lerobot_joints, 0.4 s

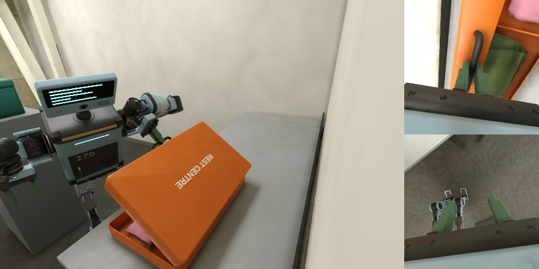R joints 137 68 -86 125 -73 102 58, 394 -309 205, 0 0 -100, 1 -100 0, 59. L joints 142 40 -86 113 67 -99 -5, 569 203 317, 68 21 -70, -67 -21 -71, 12. Torso joints 361. Base. Camera 1321 -164 678, -72 58 -39, 65 76 -7
{"right_j1.pos": 137.0, "right_j2.pos": 68.3, "right_j3.pos": -85.6, "right_j4.pos": 125.0, "right_j5.pos": -73.0, "right_j6.pos": 102.4, "right_j7.pos": 58.3, "right_grip.pos": 53, "left_j1.pos": 142.4, "left_j2.pos": 40.0, "left_j3.pos": -85.5, "left_j4.pos": 112.9, "left_j5.pos": 66.8, "left_j6.pos": -99.3, "left_j7.pos": -5.3, "left_grip.pos": 11, "t1.pos": 361.3, "forward.pos": 0.0, "left.pos": 0.0, "turn_left.pos": 0.0}

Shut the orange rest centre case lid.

{"right_j1.pos": 137.0, "right_j2.pos": 68.3, "right_j3.pos": -85.7, "right_j4.pos": 125.1, "right_j5.pos": -73.0, "right_j6.pos": 102.4, "right_j7.pos": 58.3, "right_grip.pos": 53, "left_j1.pos": 139.6, "left_j2.pos": 40.7, "left_j3.pos": -86.3, "left_j4.pos": 119.9, "left_j5.pos": 65.7, "left_j6.pos": -100.7, "left_j7.pos": 0.1, "left_grip.pos": 8, "t1.pos": 361.4, "forward.pos": 0.0, "left.pos": 0.0, "turn_left.pos": 0.0}
